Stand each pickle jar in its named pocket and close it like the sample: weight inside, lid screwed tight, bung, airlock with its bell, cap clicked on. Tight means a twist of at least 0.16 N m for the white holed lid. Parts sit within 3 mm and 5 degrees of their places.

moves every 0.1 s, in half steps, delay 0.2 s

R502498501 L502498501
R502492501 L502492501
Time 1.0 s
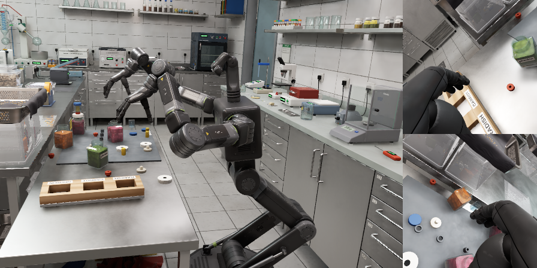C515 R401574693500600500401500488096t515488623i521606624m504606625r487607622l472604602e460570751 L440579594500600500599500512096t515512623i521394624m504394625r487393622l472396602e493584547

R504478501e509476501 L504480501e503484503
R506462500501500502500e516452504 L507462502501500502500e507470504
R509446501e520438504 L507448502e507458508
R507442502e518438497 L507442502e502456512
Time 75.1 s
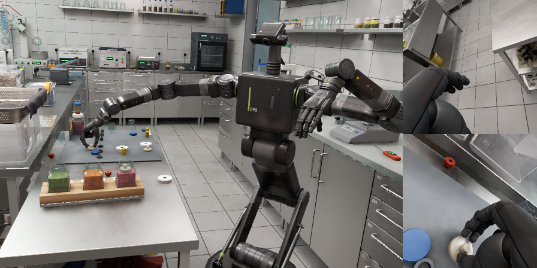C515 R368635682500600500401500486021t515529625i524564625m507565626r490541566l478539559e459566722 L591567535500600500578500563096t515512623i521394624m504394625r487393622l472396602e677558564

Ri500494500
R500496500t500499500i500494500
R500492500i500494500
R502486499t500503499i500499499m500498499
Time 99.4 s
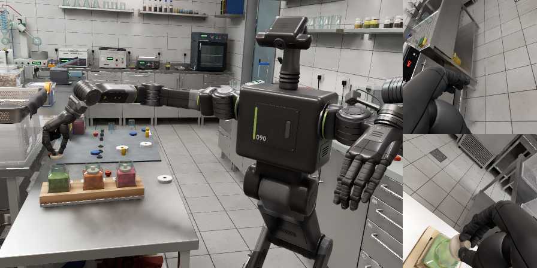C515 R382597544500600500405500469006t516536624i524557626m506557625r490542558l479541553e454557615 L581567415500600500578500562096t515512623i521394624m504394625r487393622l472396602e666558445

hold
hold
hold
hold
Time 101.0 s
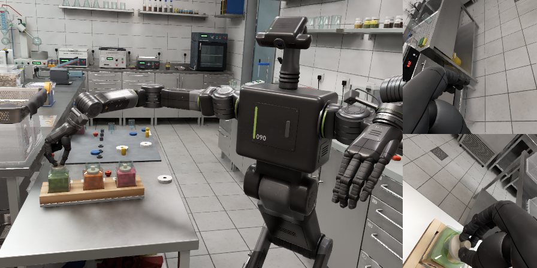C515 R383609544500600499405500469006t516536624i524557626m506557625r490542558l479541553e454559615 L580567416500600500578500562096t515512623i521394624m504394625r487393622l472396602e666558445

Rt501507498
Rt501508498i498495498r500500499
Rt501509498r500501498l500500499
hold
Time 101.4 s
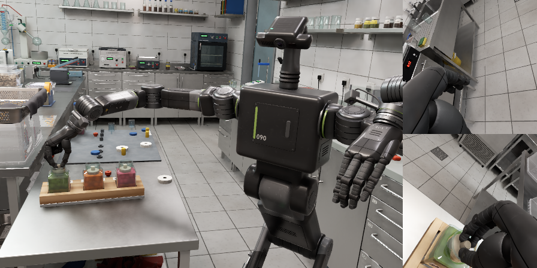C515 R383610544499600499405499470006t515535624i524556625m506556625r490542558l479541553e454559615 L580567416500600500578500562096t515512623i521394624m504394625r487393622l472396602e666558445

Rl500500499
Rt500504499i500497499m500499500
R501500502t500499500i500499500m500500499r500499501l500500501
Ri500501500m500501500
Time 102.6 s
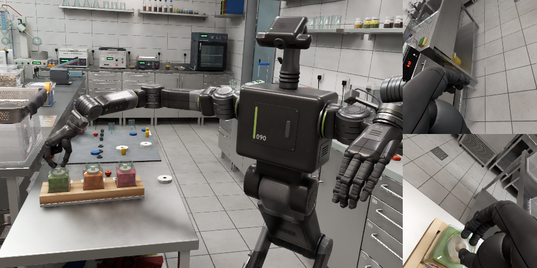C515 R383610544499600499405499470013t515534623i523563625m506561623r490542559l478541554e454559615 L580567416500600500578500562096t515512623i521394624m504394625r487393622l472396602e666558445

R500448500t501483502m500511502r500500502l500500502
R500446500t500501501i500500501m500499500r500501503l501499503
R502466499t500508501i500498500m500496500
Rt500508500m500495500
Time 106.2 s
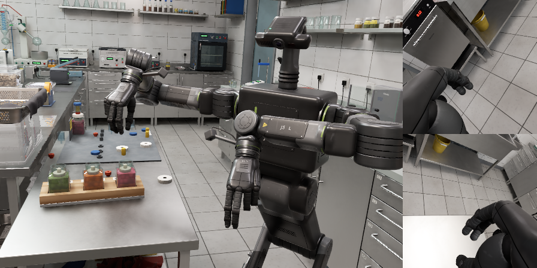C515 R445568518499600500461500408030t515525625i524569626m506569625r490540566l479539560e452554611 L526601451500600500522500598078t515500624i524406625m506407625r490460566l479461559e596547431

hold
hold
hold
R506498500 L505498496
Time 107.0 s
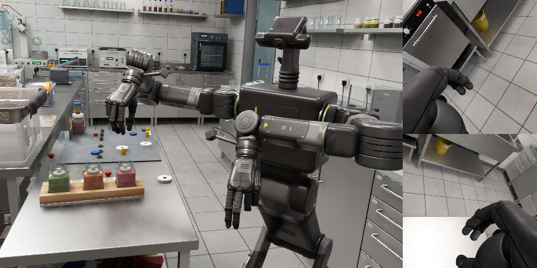C515 R446568518500600500461500408030t515525625i524569626m506569625r490540566l479539560e452554611 L526601451500600500522500597078t515500624i524406625m506407625r490460566l479461559e597547430

B500499495
B499497487
B498495478
B497493469
L503498503 B497491461
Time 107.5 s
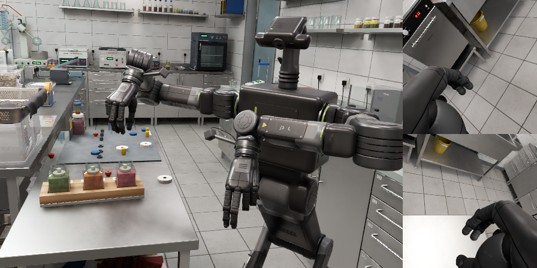C515 R445568520500600500460500408030t515525625i524569626m506569625r490540566l479539560e453554614 L525601452500600500524500597078t515500624i524406625m506407625r490460566l479461559e595547430

B496490455
R502496499 B495489447
B495487441
B494486435
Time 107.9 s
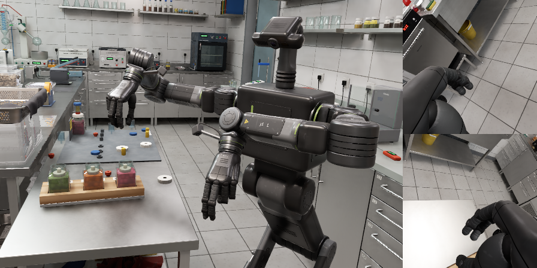C515 R441568538500600500450500413030t515525625i524569626m506569625r490540566l479539560e459554630 L512601461500600500535500594078t515500624i524406625m506407625r490460566l479461559e580547432

B494485430
B493484425
B493483422
B492483418
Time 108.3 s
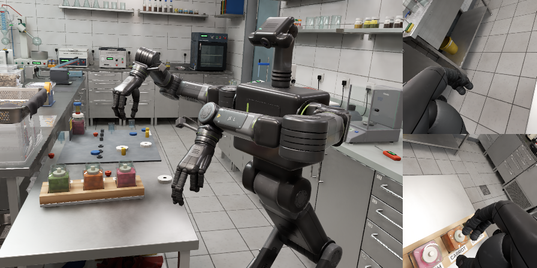C515 R438568569500600500434500425030t515525625i524569626m506569625r490540566l479539560e474554656 L494601480501600500552500586078t515500624i524406625m506407625r490460566l479461559e555547439

B492483418
B492482418
R505498496500500500500 B493482418
B493482417
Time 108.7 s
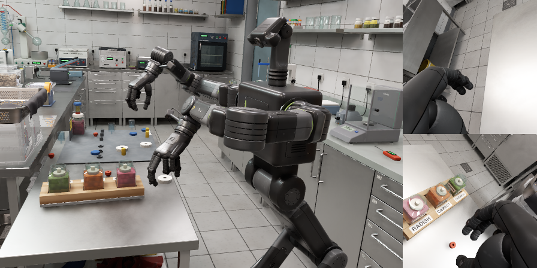C515 R443568603500600500420500440030t515525625i524569626m506569625r490540566l479539560e499554684 L479601504501600500569500573078t515500624i524406625m506407625r490460566l479461559e526547453

R501498498 B492483418
B492483423
B493484425
B494485431
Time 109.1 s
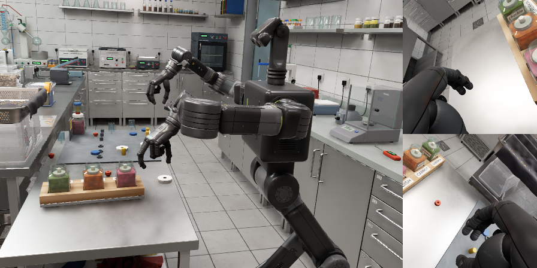C515 R459568645500600500407500464030t515525625i524569626m506569625r490540566l479539560e531554705 L467601540501600500586500551078t515500624i524406625m506407625r490460566l479461559e501547475

B494486435
B495487440
B496489447
B496490454
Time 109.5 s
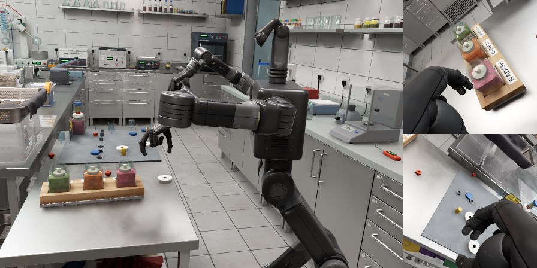C515 R480568673500600500401500485030t515525625i524569626m506569625r490540566l479539560e562554717 L465601569500600500595500532078t515500624i524406625m506407625r490460566l479461559e484547498

B496491461
B497493470
B498495478
B499497486
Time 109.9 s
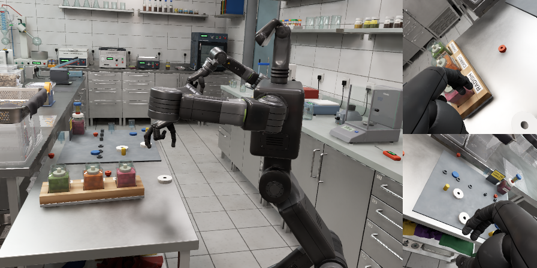C515 R497568690500600500400500499030t515525625i524569626m506569625r490540566l479539560e584554720 L467601589500600499598500518078t515500624i524406625m506407625r490460566l479461559e476547516

hold
hold
hold
hold
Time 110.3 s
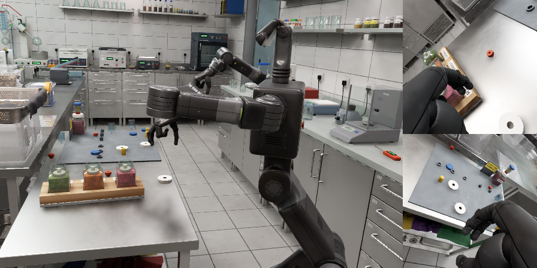C515 R503568694500600500400500504030t515525625i524569626m506569625r490540566l479539560e592554721 L468601595500600499599500513078t515500624i524406625m506407625r490460566l479461559e474547522

hold
L504538501
L505578503500502500500
L507602502
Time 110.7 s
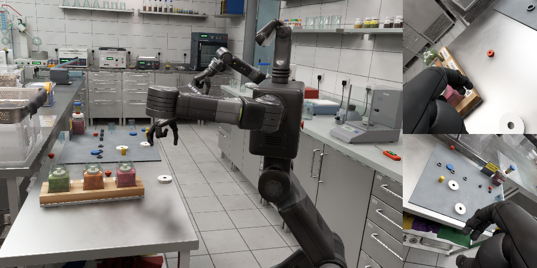C515 R502568694500600500400500504030t515525625i524569626m506569625r490540566l479539560e591554721 L468601595500600500599500513078t515500624i524406625m506407625r490460566l479461559e474547522

L505602503e497556511
L506602505502502501500e500556515
L506594505e501548518
L505560503e501532510
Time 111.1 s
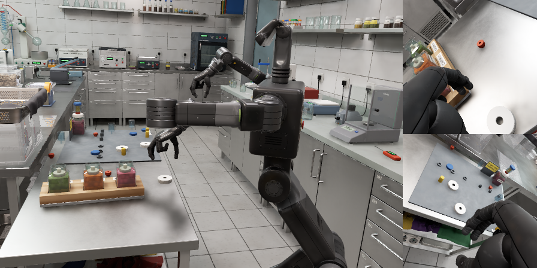C515 R502568694500600500400500504030t515525625i524569626m506569625r490540566l479539560e591554721 L469616596500600499599500512078t515500624i524406625m506407625r490460566l479461559e473557524

L504524499
hold
hold
hold
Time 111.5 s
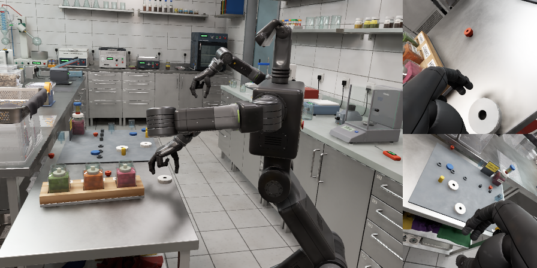C515 R502568694500600500400500504030t515525625i524569626m506569625r490540566l479539560e591554721 L470632597500600500599500512078t515500624i524406625m506407625r490460566l479461559e473564526

L499512498
L499528498
L501536498
L501534498
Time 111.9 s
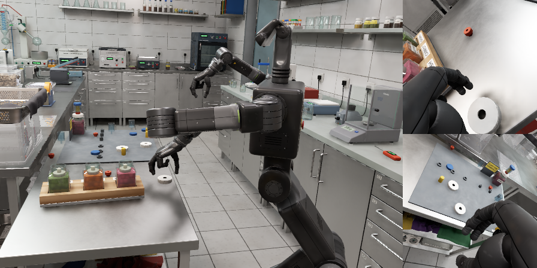C515 R502568694500600500400500504030t515525625i524569626m506569625r490540566l479539560e591554721 L470633597500600500599500512078t515500624i524406625m506407625r490460566l479461559e473565526

L501528498500500500500
L501522498
L501512498
hold
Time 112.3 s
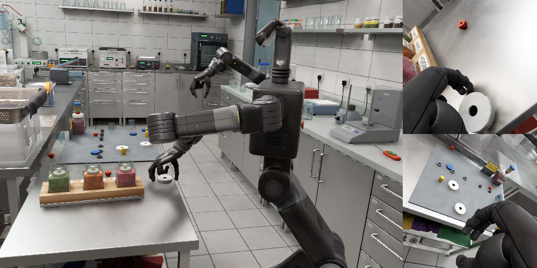C515 R502568694500600500400500504030t515525625i524569626m506569625r490540566l479539560e591554721 L470640596500600500599500512078t515500624i524406625m506407625r490460566l479461559e474569526

hold
hold
L501502498t500497500i500503500m501503501
L501500498t500495500i500506500m500506501
Lt500495500
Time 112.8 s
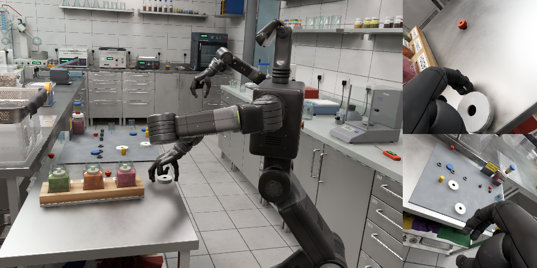C515 R503568694500600500400500504030t515525625i524569626m506569625r490540566l479539560e591554721 L470640597499600500599501512078t515499624i524406625m506407625r490460566l479461559e474570527

Lt500495500i500506500m500505500
Lt500495500i500506500m500505500
Lt500495500i500506500m500505500
Lt500496500i500505500m500505500
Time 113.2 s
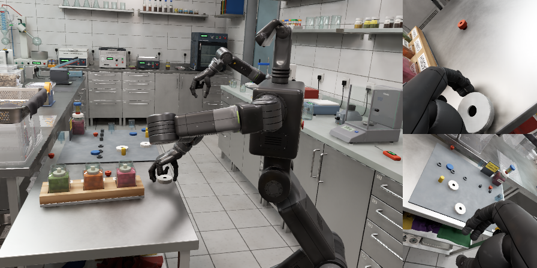C515 R502568694500600500400500504030t515525625i524569626m506569625r490540566l479539560e591554721 L470640597499600500599501512066t515493624i524414625m506411625r490460566l479461559e474570526

L501500498t500495500i500505500m500505500
Li500505500m500505500
Lt499500500i499500500m500505500
Lt500501500m500505500
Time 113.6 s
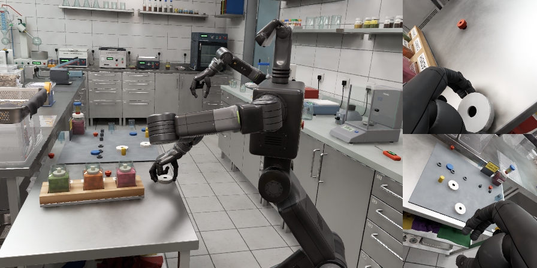C515 R503568694500600500400500504030t515525625i524569626m506569625r490540566l479539560e591554721 L470640597500600500599500512058t515491624i524419625m506415625r490460566l479461559e474570526

Lm500505500
Lm500505500
Lt500494500i500502500m500501500
L501496498t500486499i500506499m500503499r500500497l500500498
L501492498t501479498i500510499m500507498
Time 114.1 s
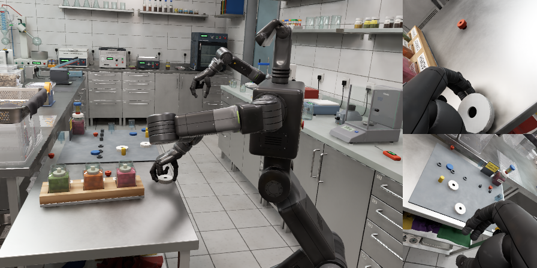C515 R502568694500600500400500504030t515525625i524569626m506569625r490540566l479539560e591554721 L470640597500600500599500512057t515492624i523419625m506421625r490460566l479461559e474570526

L499484498500500500500t501479497m500509498r500500497l500500497
L499476498t501479497i499512499m500511498r500500497
L501466498r500500497l501499498e497474503
L501462498r500500497l501499498e497472503
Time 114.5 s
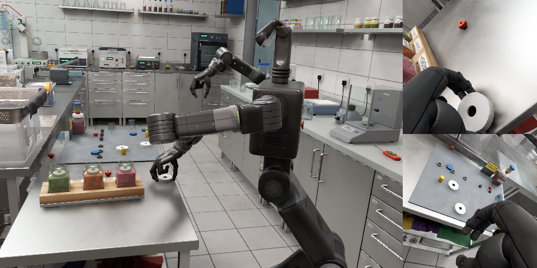C515 R502568694500600500400500504030t515525625i524569626m506569625r490540566l479539560e591554721 L470639596500600500599500512052t515488624i524420625m506421625r490460563l479461557e474569526

L501474498r500500497l500499498e499482502
L499488498e500496500
Lt502479497r500499497l500500498
hold
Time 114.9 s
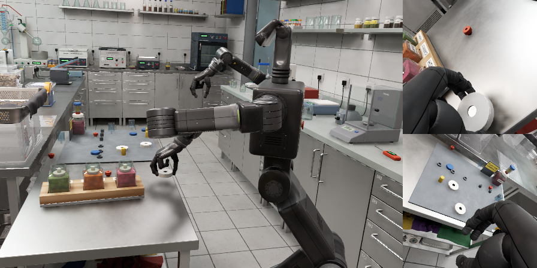C515 R502568694500600500400500504030t515525625i524569626m506569625r490540566l479539560e591554721 L470633596500600500599500512052t514488624i524421625m506421625r491460560l479460554e473565526

L501498498r499499498l500499498
L496488493500498500500
L484468482500492500500
L469448468500486500500r500498499l500499499
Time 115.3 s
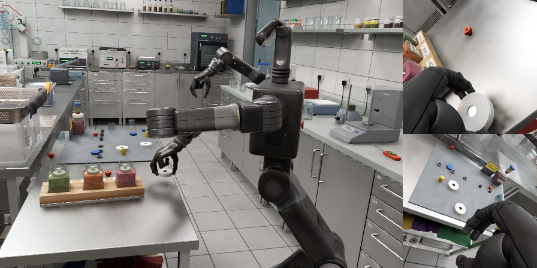C515 R502568694500600500400500504030t515525625i524569626m506569625r490540566l479539560e591554721 L470633596500600500599500512052t515488624i524421625m506421625r490459557l479459552e473565526

L460432458500482500500
L456424451500480500500
L454418451500478500500e507452460
L453418450500478500500e509450462
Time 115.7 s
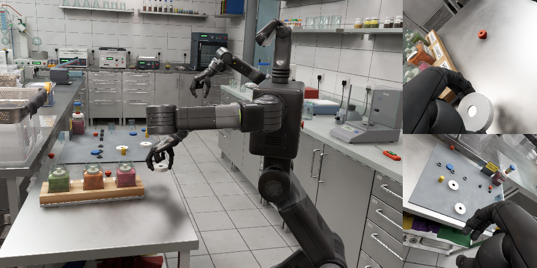C515 R502568694500600500400500504030t515525625i524569626m506569625r490540566l479539560e591554721 L465624591500600500598500520052t515488624i524421625m506421625r490457556l478458551e473560520

L452420452500478500500
R501498498 L448432447500476500500
L443454442500474500500
L438476433500472500500
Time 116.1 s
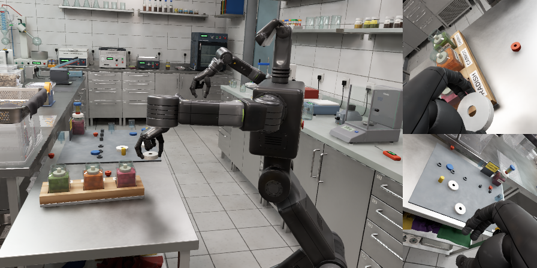C515 R502568694500600500400500504030t515525625i524569626m506569625r490540566l479539560e592554721 L455608582500600500594500534052t515488624i524421625m506421625r490457556l478458551e475551512

L432488429500468500500
L438500435500472500500e508498479
L454512453501480502500
L475514474501490502500
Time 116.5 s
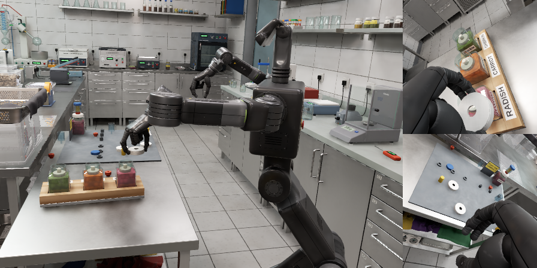C515 R502568694500600500400500504030t515525625i524569626m506569625r490540566l479539560e592554721 L443602570501600500586499551052t515488624i524421625m506421625r490457556l478458551e477549505

L492508488
L501502496498498501500
hold
Lt503479497
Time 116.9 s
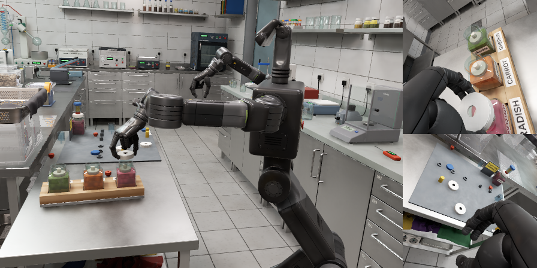C515 R502568694500600500400500504030t515525625i524569626m506569625r490540566l479539560e591554721 L436604564500600500581499559052t515488624i524421625m506421625r490457556l478458551e478550503

hold
hold
L502498499
hold
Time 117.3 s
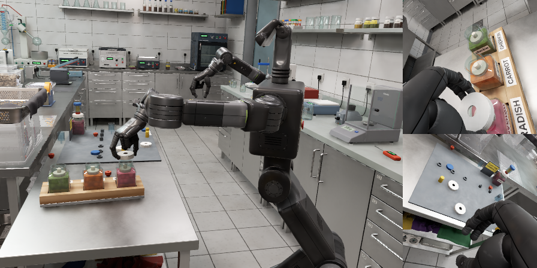C515 R502568694500600500400500504030t515525625i524569626m506569625r490540566l479539560e591554721 L436604564500600500580500560052t516488624i524421625m506421625r490457556l478458551e478550503

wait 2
L503498489
L504498480502500501500
L505496482
hold
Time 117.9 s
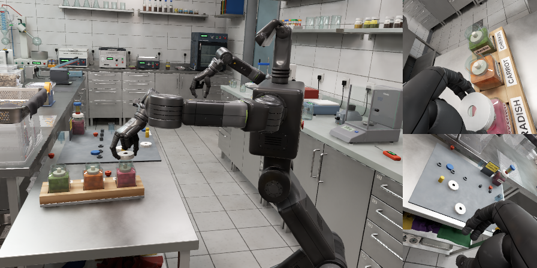C515 R502568694500600500400500504030t515525625i524569626m506569625r490540566l479539560e591554721 L437604563500600500580500560052t516488624i524421625m506421625r490457556l478458551e478550503

hold
hold
L501506498499500498500t500479497
L501512496
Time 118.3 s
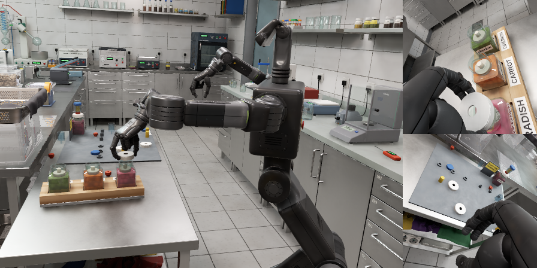C515 R502568694500600500400500504030t515525625i524569626m506569625r490540566l479539560e591554721 L437604562500600501580500560052t516488624i524421625m506421625r490457556l478458551e479550500

L501514496
L499512496
L501512498
L501512498
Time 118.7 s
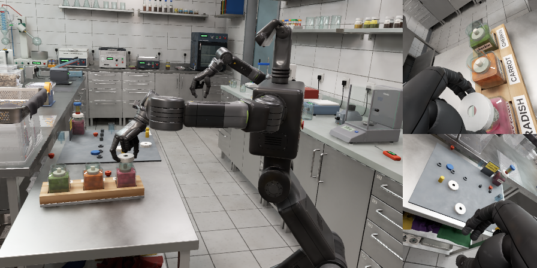C515 R502568694500600500400500504030t515525625i524569626m506569625r490540566l479539560e591554721 L437606561500600500580499560052t515488624i524421625m506421625r490457556l478458551e479551500

L502512499
L499510498
L501506498
L501502498
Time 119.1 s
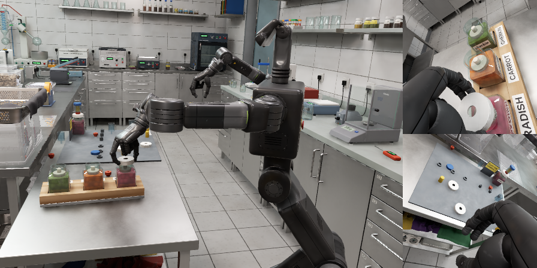C515 R502568694500600500400500504030t515525625i524569626m506569625r490540566l479539560e591554721 L437609561500600500580499560052t515488624i524421625m506421625r490457556l478458551e479552500

hold
L501502498499500498500
hold
Lt503467493i498518497m500516496r500500501l500501501
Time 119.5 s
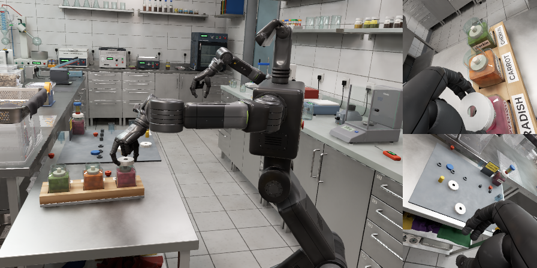C515 R502568694500600500400500504030t515525625i524569626m506569625r490540566l479539560e591554721 L437609561500600500580500560052t515488624i524421625m506422625r490457556l478458551e479553501

Lt505454486i498524495m500522493
L501502498502522499500t505454485i498525494m500523492
L499502498501562498500t505452484i497526494m499524492r500500499l501500499e523492453
L499502498501594498500
L501502498501608498500
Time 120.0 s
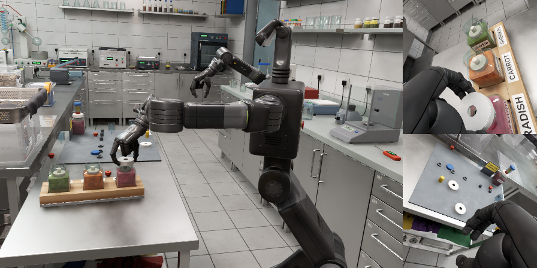C515 R502568694500600500400500504030t515525625i524569626m506569625r490540566l479539560e591554721 L437609561500600499581500559051t515487624i524422625m506422625r490457557l478459552e479553500

L502502499502608499500
L502502499502610499500e548500433
L502502499502606499500
L504502499501596498500e531492463
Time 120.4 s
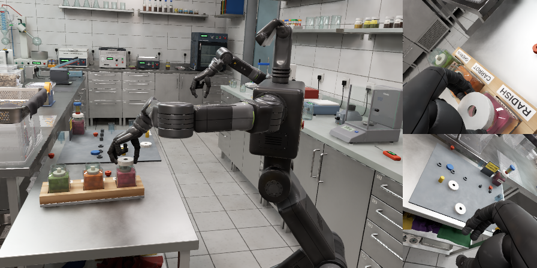C515 R503568694500600500400500504030t515525625i524569626m506569625r490540566l479539560e592554721 L437610562500600499600500493050t516487625i523421625m505423625r490457556l478459551e487553485

L504502499499588498500
L504502499500582500500
L504502499500582500500
L504502499499582498500e486510515
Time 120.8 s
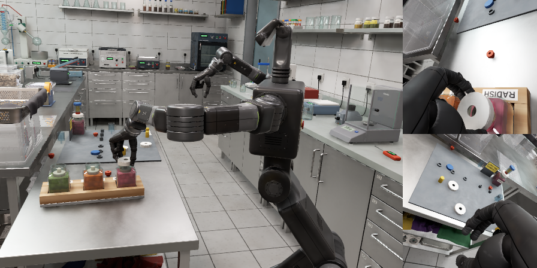C515 R502568694500600500400500504030t515525625i524569626m506569625r490540566l479539560e592553721 L437610562500600499575500433050t516487625i523421625m505422625r490457556l478459551e493551478

L504502499499584498500
L504502499499586498500t503453484
L503502497499594498500e460516552
L503502497498602499500
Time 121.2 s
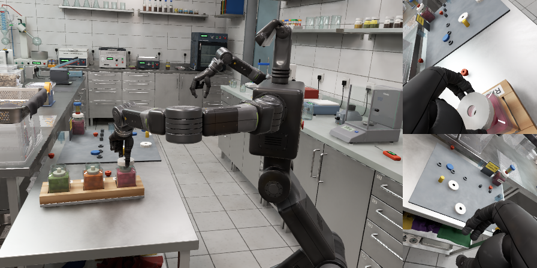C515 R502568694500600500400500504030t515525625i524569626m506569625r490540566l479539560e591554721 L437610562499600500529500404050t516487625i523421625m505422625r490457556l478459551e492554480

L503502497498608499500
L503502497498608499500e447508594
L503502497498610501500
L503502497498610501500
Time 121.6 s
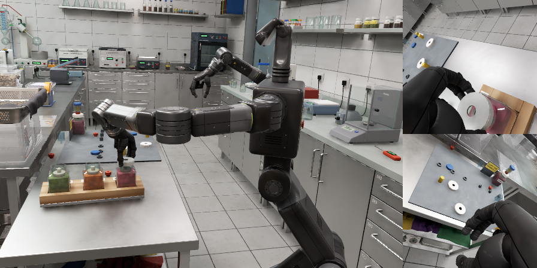C515 R502568694500600500400500504030t515525625i524569626m506569625r490540566l479539560e592553721 L437610562499600500463500407050t515487624i523421625m505422625r490457556l478459551e484557491

L503500497498580501500
L503500497498540499500
L503500495
hold
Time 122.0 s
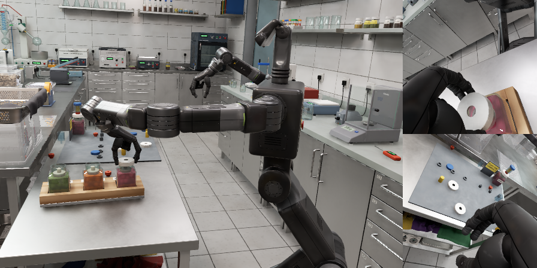C515 R502568694500600500400500504030t515525625i524569626m506569625r490540566l479539560e591554721 L437610562500600501413501451050t514487624i523421625m505422625r490457556l478459551e476558509

L503500495499500502500
hold
hold
Lt503468493i499517497m501516496
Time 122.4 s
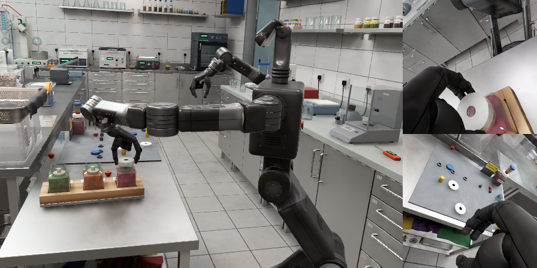C515 R502568694500600500400500504030t515525625i524569626m506569625r490540566l479539560e591554721 L437610562500600501411501455050t514487624i523422625m505422625r490457556l478459551e475558511

Lt500492500i500504500m500504500
Lt500501500i500499500m500499500
Lt500501500i500498500
Lt501500500i500498500m500498500
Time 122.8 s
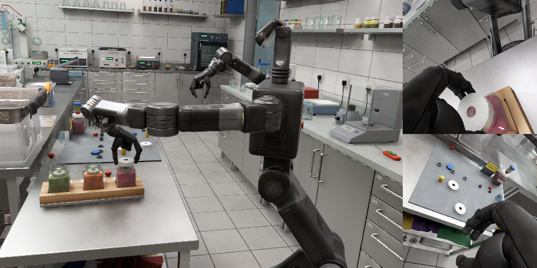C515 R502568694500600500400500504030t515525625i524569626m506569625r490540566l479539560e591554721 L438610562500600501411500455053t513489625i523421626m505422625r490457556l478459551e475558510

Lt501501500i500498500m500498500
Lt501506499i500494500m500493500r500501502l500501501
Lt502509500i500489500m501487500r500503503l500502505
Lt501506500m501490500r500502506
Lt501502500i500497500m501496500r500501504
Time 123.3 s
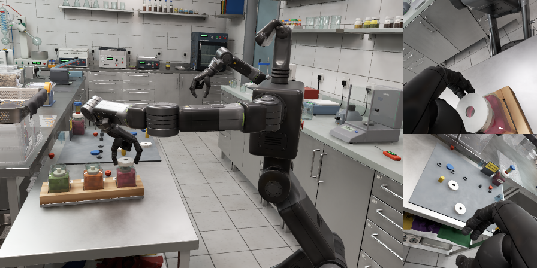C515 R502568694500600500400500504030t515525625i524569626m506569625r490540566l479539560e591554721 L438610562500600500411500455060t513492624i523417626m505417625r490458556l478459551e475558510

Lm501501500l501500502
L499498498t500499500r500500502
L499498498500488500500t500499500m500501500l500500502e502492493
L499498498500452500500r500500502l500500502
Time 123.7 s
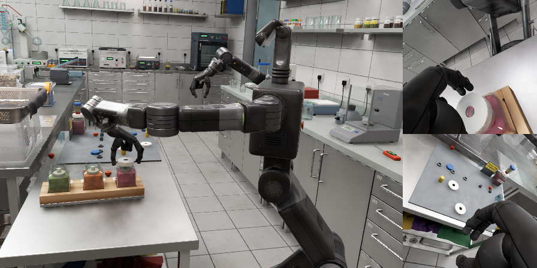C515 R502568694500600500400500504030t515525625i524569626m506569625r490540566l479539560e591554721 L438610562500600500411500455074t515498624i523409626m506408625r490460561l478461556e475558510

L501498496500416500500r500500502
L503498495500396500500r500500502l500500502e539500402
L503496495502392501500r500500502
L501496498502392501500
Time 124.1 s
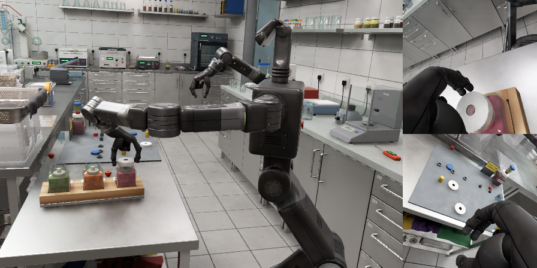C515 R502568694500600500400500504030t515525625i524569626m506569625r490540566l479539560e592554721 L437610562499600499421499438073t515497624i523410626m506409625r490460564l478461558e478557503

L502498499502392501500e553482419
L502498501502398499500
L502496501502406501500
L502498501502412501500
